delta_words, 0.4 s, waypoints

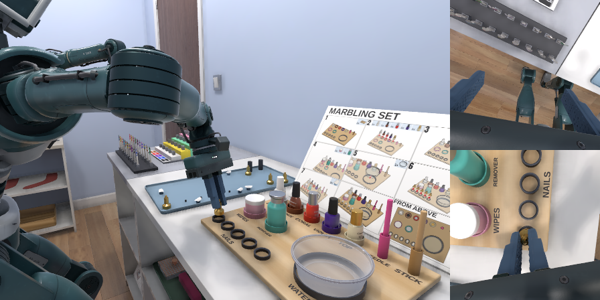R -19 273 606, 23 95 -21, -69 1 -72, 11. L -410 72 1093, 0 100 0, 67 0 -74, 110. Base. Camera 335, 0 23 97, 100 1 0

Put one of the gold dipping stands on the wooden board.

R left 1 down 6 away 1 tipaway 0 close 11 L right 0 B500500500
